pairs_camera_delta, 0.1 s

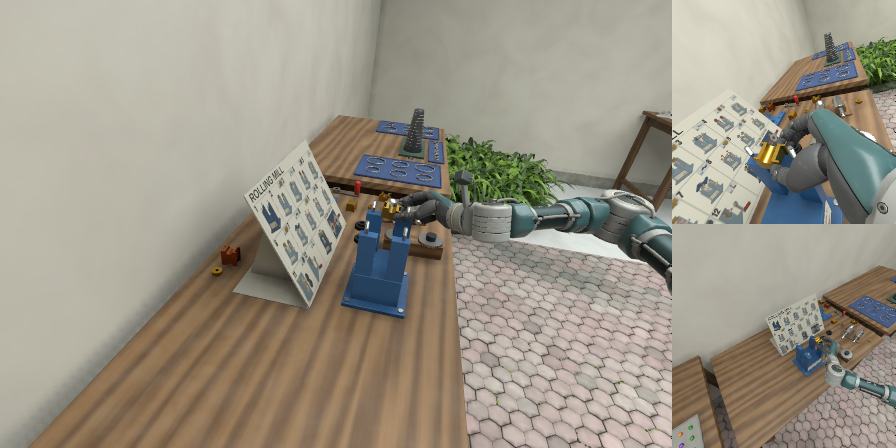R 151 -28 885, -87 23 43, 25 -55 80, 24, tips 15 28 124, 23 67 125, 7 67 125, -10 43 55, -22 42 50. Base. Camera 1362, 8 -87 -49

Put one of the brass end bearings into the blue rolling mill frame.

position x=-1 y=+5 z=+4 rotation rx=-6.2 ry=+1.2 rz=-3.1 grip=-15 thumb thumb_x=+2 thumb_y=+23 thumb_z=-8 index index_x=-1 index_y=-11 index_z=-3 middle middle_x=-1 middle_y=-12 middle_z=-4 ring ring_x=+0 ring_y=+0 ring_z=+0 little little_x=+1 little_y=+0 little_z=+0 | base forward=+0 left=+0 turn_left=+0.0
